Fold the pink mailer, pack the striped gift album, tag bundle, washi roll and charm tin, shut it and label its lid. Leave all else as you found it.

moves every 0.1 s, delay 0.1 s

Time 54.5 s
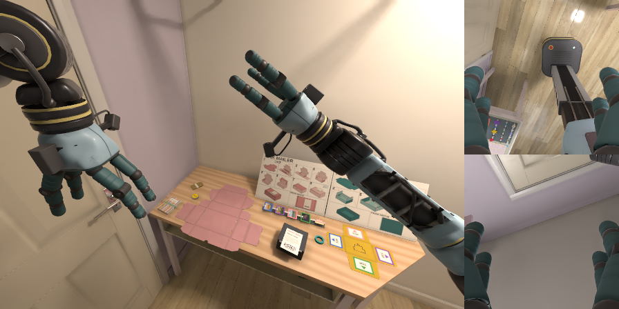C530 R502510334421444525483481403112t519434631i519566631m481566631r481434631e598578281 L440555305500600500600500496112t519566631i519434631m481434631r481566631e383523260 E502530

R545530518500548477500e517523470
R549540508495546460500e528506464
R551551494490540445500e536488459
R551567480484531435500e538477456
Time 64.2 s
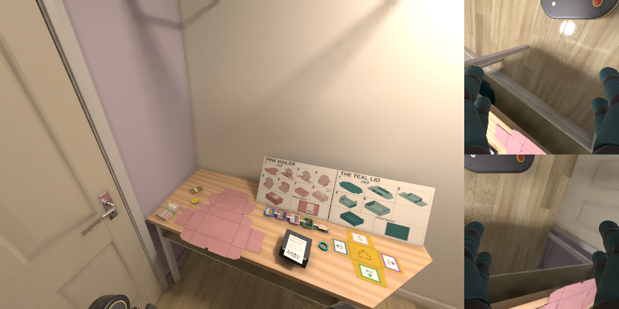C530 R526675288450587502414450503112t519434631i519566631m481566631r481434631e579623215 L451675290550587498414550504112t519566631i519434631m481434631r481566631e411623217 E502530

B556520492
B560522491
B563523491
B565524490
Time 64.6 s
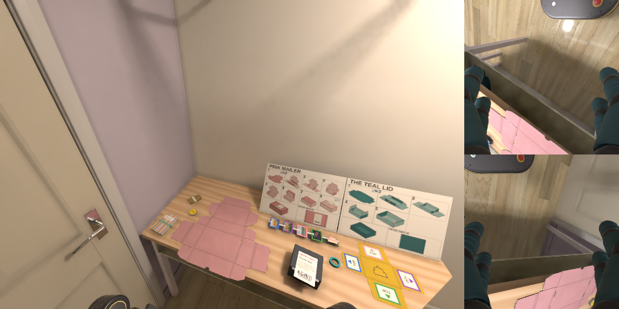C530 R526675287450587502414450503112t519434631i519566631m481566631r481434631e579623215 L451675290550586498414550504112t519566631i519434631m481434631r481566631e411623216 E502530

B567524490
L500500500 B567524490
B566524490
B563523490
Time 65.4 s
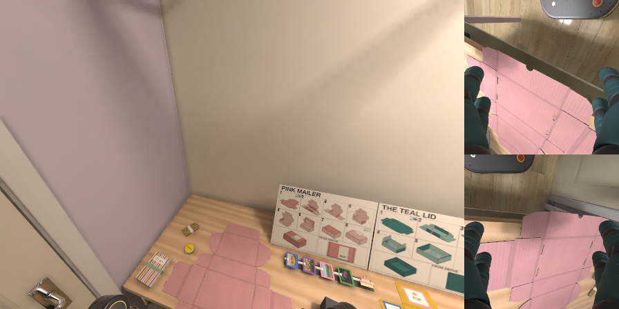C530 R526675287450587501413450503112t519434631i519566631m481566631r481434631e579623213 L452675290550586498414550503112t519566631i519434631m481434631r481566631e412623215 E502530

B537514494
B529511495
B521507497
B512504498
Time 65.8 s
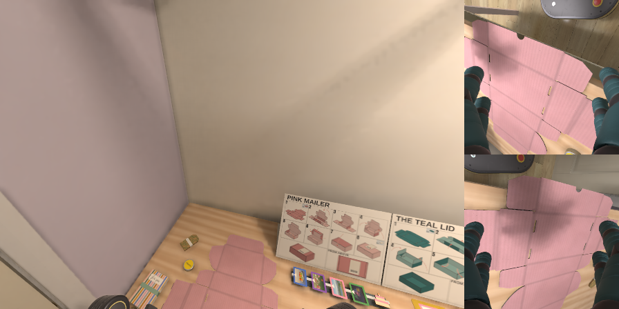C530 R527675286450587501413450503112t519434631i519566631m481566631r481434631e580623213 L452675289550586498414550503112t519566631i519434631m481434631r481566631e412623214 E502530

hold
hold
hold
hold
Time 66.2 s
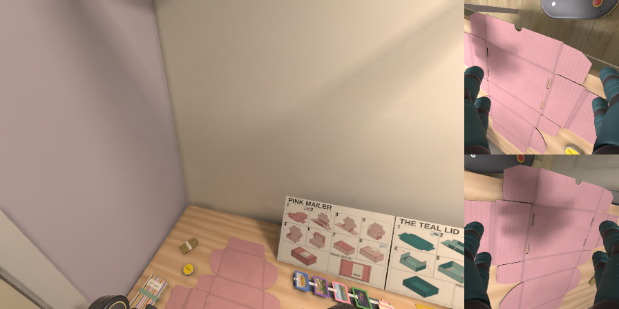C530 R526675287450587502413450503112t519434631i519566631m481566631r481434631e579623213 L452675289550586498414550504112t519566631i519434631m481434631r481566631e411623215 E502530

hold
hold
hold
hold
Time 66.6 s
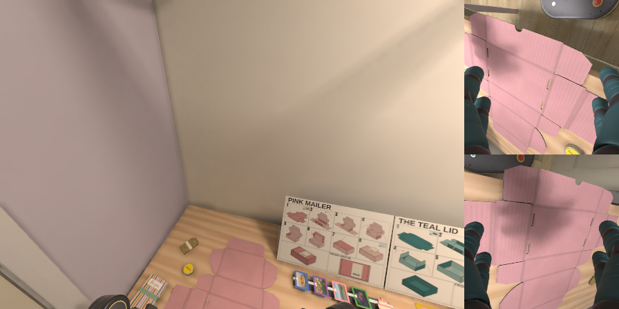C530 R526675287450587502413450503112t519434631i519566631m481566631r481434631e579623214 L452675290550586498414550503112t519566631i519434631m481434631r481566631e411623216 E502530

hold
E499512
E497539
E495572
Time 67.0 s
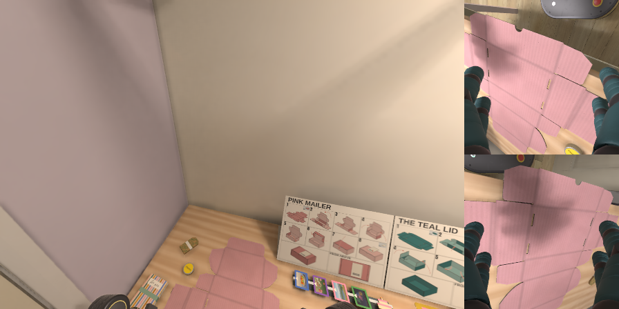C530 R526675287450587502413450503112t519434631i519566631m481566631r481434631e579623214 L452675290550586498414550503112t519566631i519434631m481434631r481566631e411623216 E502530

E493597
E493603
E494587
hold
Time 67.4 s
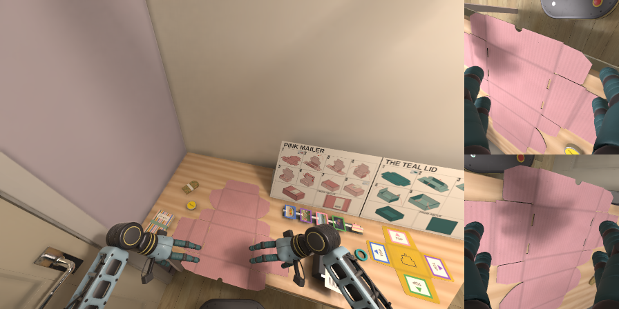C550 R525668290450587500413450501112t519434631i519566631m481566631r481434631e580616219 L450668291550586499414550501112t519566631i519434631m481434631r481566631e412617216 E501549

hold
hold
hold
hold
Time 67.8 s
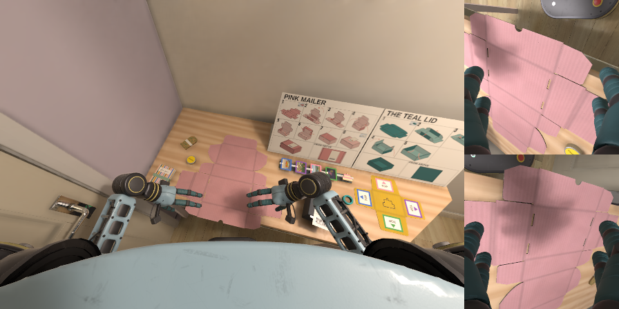C560 R524665293450587500413450500112t519434631i519566631m481566631r481434631e580613222 L449665293550586500414550500112t519566631i519434631m481434631r481566631e412613217 E500560

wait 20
R486512508499503493500 Lt500492500i500508500m500508500r500492500
R472525516498506486500 Lt500488500i500512500m500512500r500488500
R459535524498509479500 Lt500489500i500512500m500512500r500488500
R453538527498510476500 Lt500489500i500511500m500511500r500489500
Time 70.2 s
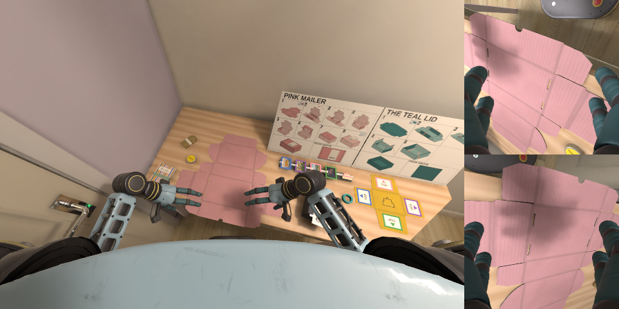C560 R521668295454589500411454502112t519434631i519566631m481566631r481434631e577615225 L449665293550587500413550500103t519559631i519440632m481440632r481560632e412613217 E500560

R452538528498510475500 Lt500489500i500511500m500511500r500489500
R452538528499510475500 Lt500489496i500511497m500511497r500489497
R452538528499510476500 Lt500489489i500511491m500511491r500489491
R454537526499510477500 Lt500484482i500514485m500514485r500486485
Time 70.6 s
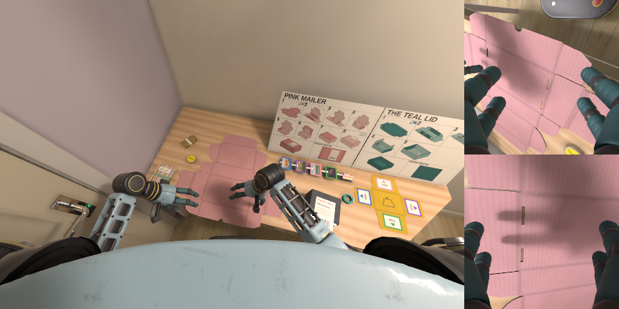C560 R508681303478598500403479513112t519434631i519566631m481566631r481434631e561620239 L449665292550586500414550500076t519545631i519453631m481453631r481547631e412613217 E500560

R466530519500507483500 Lt500486484i500515483m500515483r500485483
R481522510 Lt500489488i500513486m500513486r500487486
R493515503 Lt500491493i500509490m500509490r500491490
R499511500 Lt500493497i500508494m500508494r500491494
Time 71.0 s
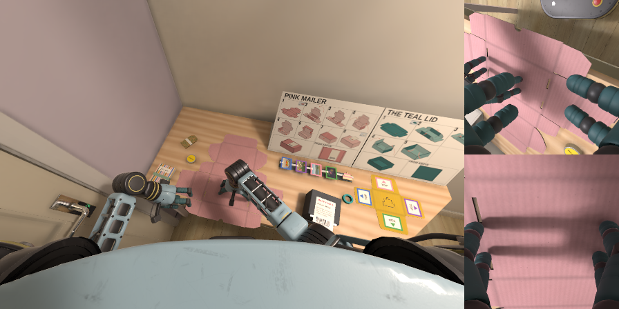C560 R497691310499600500402499522112t519434631i519566631m481566631r481434631e545619252 L449665292550586500414550500042t519528612i519470615m481470615r481530615e413613216 E500560

Lt500496499i500504497m500504497r500496497
R501504499500500500500 Lt500498500i500503499m500503499r500497499
Li500501499m500501499r500498499
Lt500497499i500504498m500504498r500495498
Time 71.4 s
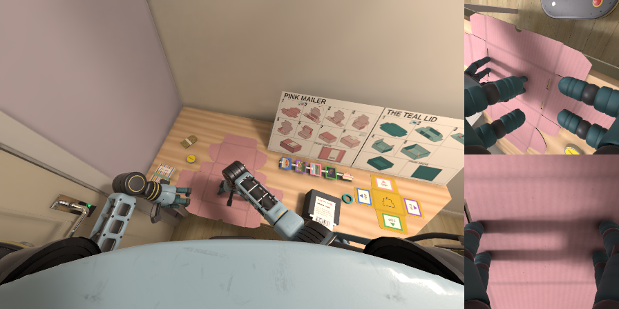C560 R495693311500600500402500522112t519433631i519566631m481566631r481434631e543618254 L449665293550586500414550500029t519521609i519477609m481477609r481523609e412613217 E500560

Lt500499499i500502499m500502499r500498499
Lt500497498i500505498m500505498r500496498
Lt500501501i500500501m500501501r500500501
Lt500501501i500500501m500500501
Rt500501501
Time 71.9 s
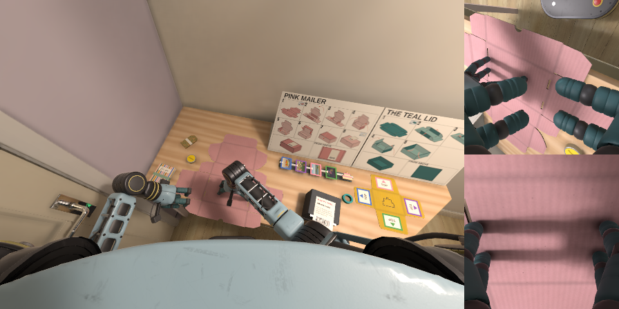C560 R496693310500600500402500522112t519433631i519566631m481566631r481433631e543618254 L449665293550586500414550500023t519519608i519480608m481481608r481519608e412613217 E500560

R502503499500498500500r500501501 Lr500501501
R502503499500495500500t500502501
R503503499500491500500
R503503499500487500500r500502500
R504503499500485500500t499501500
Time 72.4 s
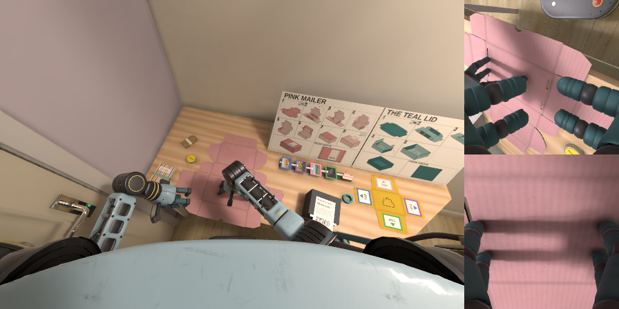C560 R496693310500600500402500519112t519434631i519566631m481566631r481433631e543618254 L449665293550586500414550500025t519520609i519480609m481480609r481520609e412613217 E500560

R504503499500485500500
R504503500500486500500
Rt497499499i500498501
R503503500500492501500t497498499
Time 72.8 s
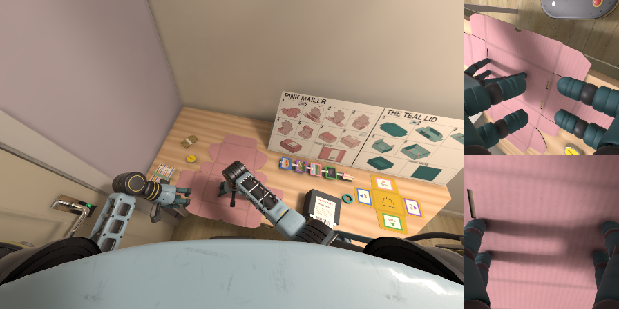C560 R496693310500600500400500508112t521436632i519568630m481566631r481434631e545618255 L449665293550586500414550500025t519520609i519480609m481480609r481520609e413613217 E500560

Rt496498499i500497501r500501501
Rt496497499
Rt496497499i500496502
Rt496497499
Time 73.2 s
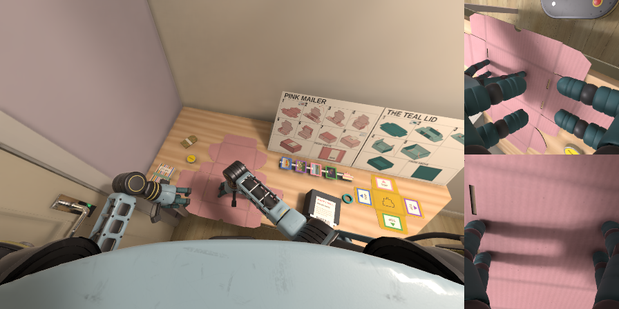C560 R496693310500600500400500504112t520435631i519568630m481566631r481434631e545619255 L449665293550586500414550500025t519520609i519480609m481480609r481520609e413613217 E500560

Rt496497499i500496502
L503506511500501501500
Ri500495501 L506517530500504503500
L508528548501506504500
Rt499498500r500502501 L509535560501507506500
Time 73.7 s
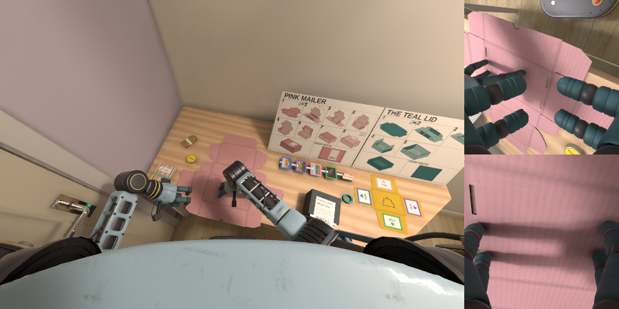C560 R496693311500600501400500503112t517434631i519567631m481566631r481434631e545619255 L450667295550587499413550501025t519520609i519480609m481480609r481520609e413614221 E500560

R503503500499497500500i500495502 L510537565501508506500e516510572
Rt500499500 L511537567501508507500
L511537567501508507500
Rt500499499 L511538567502508507500
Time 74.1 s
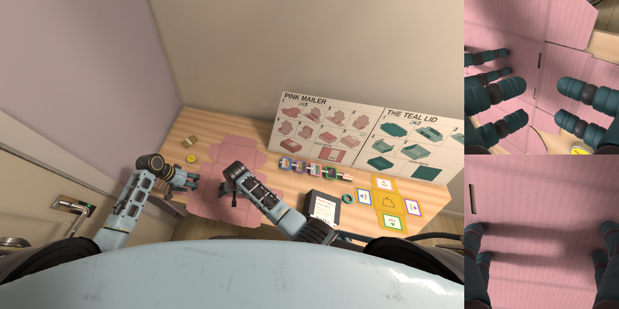C560 R496693310500600500400500503112t517433631i519567631m481566631r481433631e545618255 L452678314545589496411545508025t519520609i519480609m481480609r481520609e417618242 E500560

Rt500499499 L510536563502507506500
L509532557502507506500
Ri500494502 L509528551502506505500
L507521538502505505500
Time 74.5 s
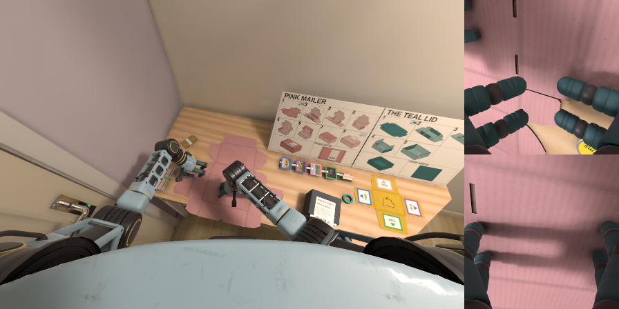C560 R496693310500600500400500503112t518434631i519567631m481566631r481434631e545618255 L455690334539592492410540516025t519520609i519480609m481480609r481520609e424614266 E500560

Rr500503500 L505512523
hold
Rt500499500
Ri500494503r500503501
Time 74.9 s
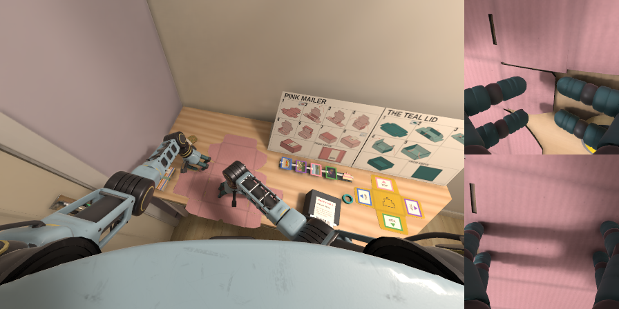C560 R496693310500600500400500503112t518434631i519567631m481566631r481434631e545618254 L456696343535593492409536520025t519520609i519480609m481480609r481520609e431605282 E500560

hold
R503503499500498500500
R502503499500505500500i500493502 L501503500
R500504500500517500500i500493502 L501507500
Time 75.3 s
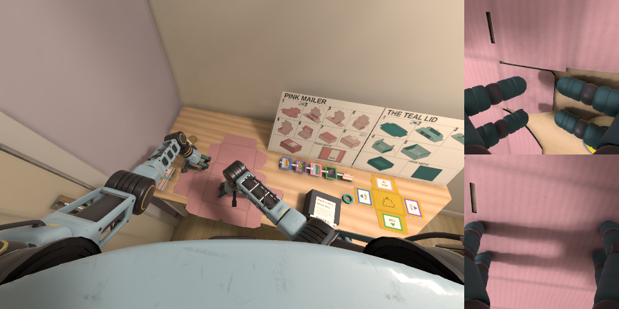C560 R496693310500600500400500502112t519434631i519567631m481566631r481434631e545618254 L456696344535593493409536521025t519520609i519480609m481480609r481520609e432605282 E500560

R499504500500521500500r500502502 L501508499
Rt501500500 Lr500502501
Rm500499501 Lr500502502
Rt502502500i500497501 L500502499
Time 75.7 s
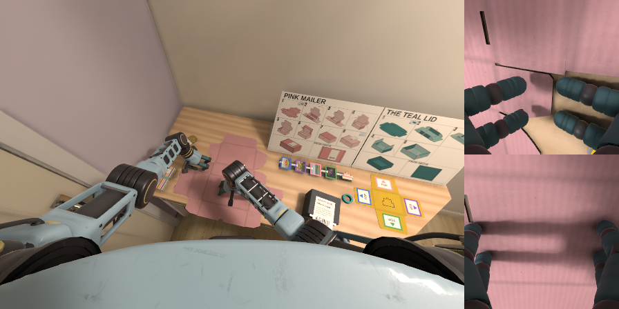C560 R495693311500600500402500517112t518432630i519563632m481567631r481434631e543618254 L456697344534594493409535521024t519519608i519480609m481480609r481519608e433602286 E500560

Rt502503501i500498501 Lr500502502
Ri500499501 Lt500502502
Rt501503501m500499500 Lr500503502
Ri500500501 L500501497499500499500t500503502
R501503500t500503501i500501500r500502500 L500500493499500498500t500503503r500503503
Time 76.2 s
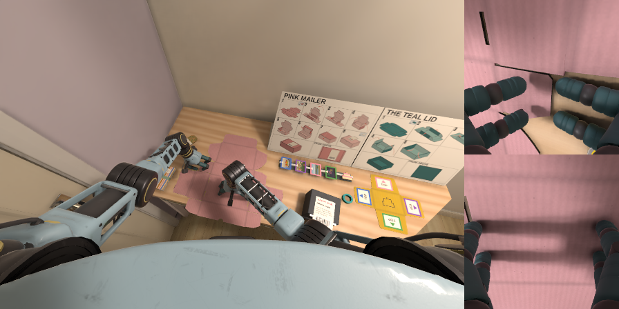C560 R495693311500600500402500518112t519433631i519563632m481566631r481434632e543618254 L456697344534594493409535520024t519519608i519480609m481480609r481519608e433602286 E500560

L498500489499499497500r500504503
R502503500500502500500t500503501i500501499r500502500 L496501487499497498500
R502503500500498499500i500501499 L494501484500494499500t500503502
R503503500500494499500i500502498 L490503479499490499500
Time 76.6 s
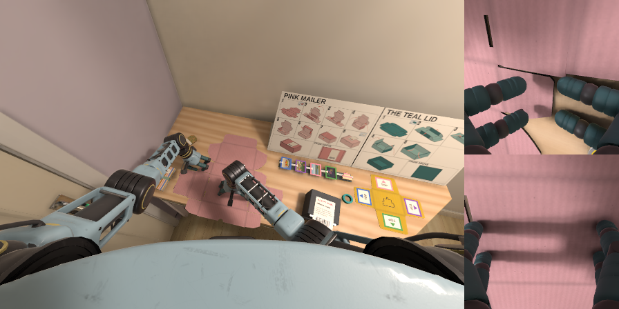C560 R495693310499600500402499518112t519433631i519564632m481567631r481434631e543618253 L456697343536593493409537520025t519521609i519480609m481480609r481521610e431605282 E500560

R503503500501491499500 L489503474499487499500
R503503500501489500500 L488502472499486499500
R503503501501490500500i500501500m500497501 L489502474499487500500r500502501
R502503502500492500500t499502501 L491502479499489500500
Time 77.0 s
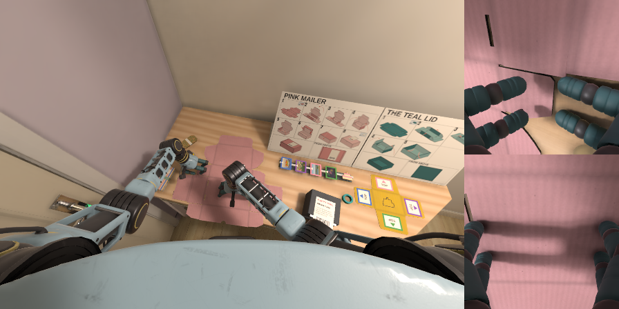C560 R496693310500600500400500508112t519434631i519565631m481567631r481435631e544618254 L453697338537593497408537510026t519521610i519480609m481480609r481521610e426612271 E500560

R502503502500495500500i500501500r500500501 L495503485500492500500t500501501r500501501
Ri500501500 L497503490
Rm500496501 Lt500501500
R502503501 L500502495499499499500
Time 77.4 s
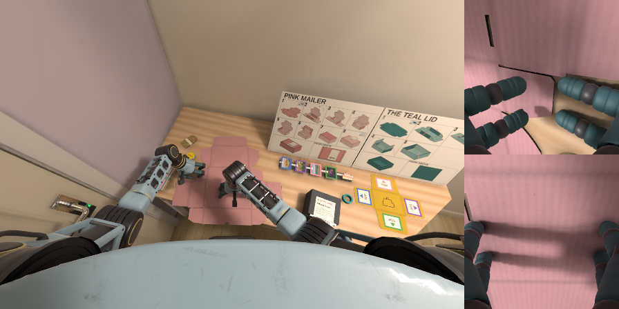C560 R496693310500600500400500500112t519434631i519566631m481567631r481435632e545618255 L451697333537593500407537501025t519521610i519480609m481480609r481521610e424615263 E500560

Rr500500499 Lr500501500
R502503501i500502500
Rt499502501m500496502r500499499
R501504500 L500502498499500498500r500501501
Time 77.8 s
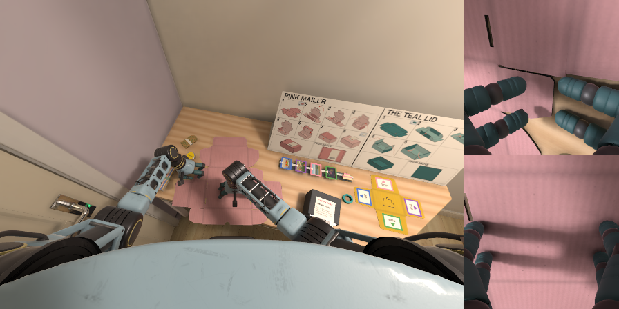C560 R496693310500600500400500499112t519434631i519566631m481567630r481435631e545618255 L451697333537593500407537501025t519521609i519480609m481480609r481521609e424615263 E500560

R500506498500502500500 L501502502500501495500t500501501
R500507497500503500500 L503502503500501494500
Rr500499500 L505502503r500501501
R500507498500502500500i500502499r500499500 L507502503
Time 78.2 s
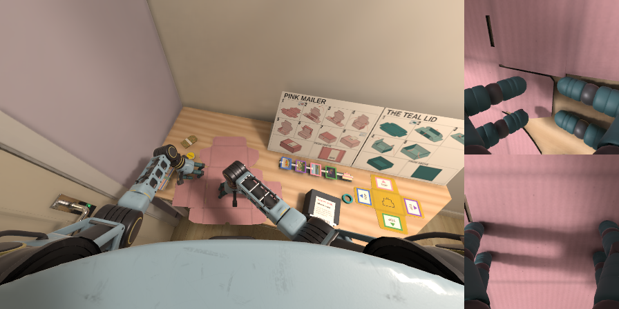C560 R496693310500600500400500500112t518434631i519566632m481566631r481434631e545618255 L451697334540592500408540501025t519521609i519480609m481480609r481521609e424615265 E500560

Rr500499500 L508503501
L508503501
Rt501503502
Ri500504498 L505500500
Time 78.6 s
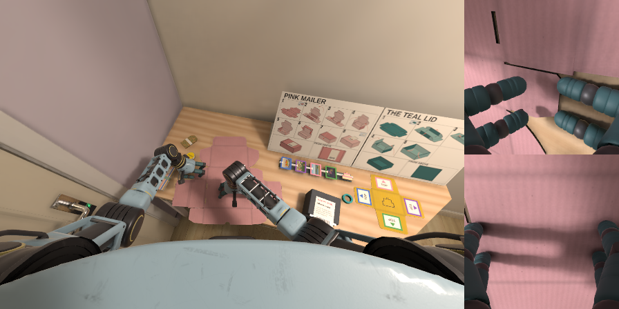C560 R496693310500600500400500500112t518433631i519565632m481566631r481433631e545618255 L453697335542591500409542501025t519520609i519480609m481480609r481520609e424614266 E500560

Rt501504502 L504498499
L505493499
L505489499t500500501r500500501
Rt501505501i500505498r500501500 L506485500t500499500
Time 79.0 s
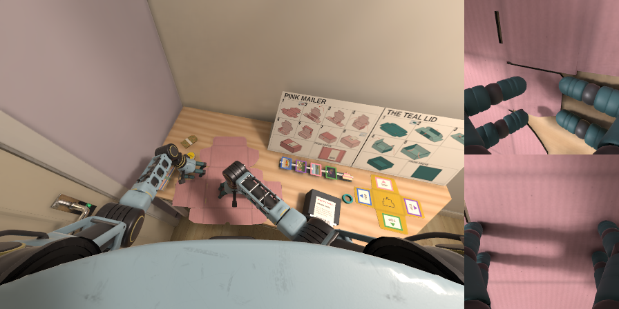C560 R496693310500600500400500500112t518433631i519565631m481565631r481433631e545618255 L453696334542591500409542501027t519523610i519480609m481480609r481522610e425615265 E500560

L508483500t500498500r500498500
Ri500505498 L510482500t500497499r500497499
Rt501505502i500505498m500497501r500501501 L512482499t500496499r500496499
L507491500t500500499i500503499m500503499r500494497
